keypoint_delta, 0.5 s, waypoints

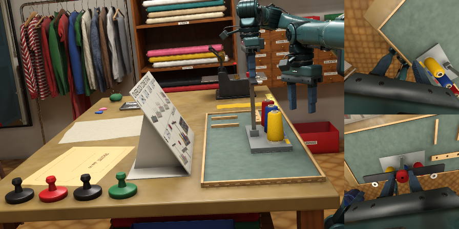R 246 227 1412, 0 100 0, 3 0 100, 36. L 343 300 1170, 0 100 -1, -50 1 86, 60. Base. Camera 476, -2 24 97, 100 10 0

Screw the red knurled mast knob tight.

R500500499466500531535500472 L500500500 B500500500
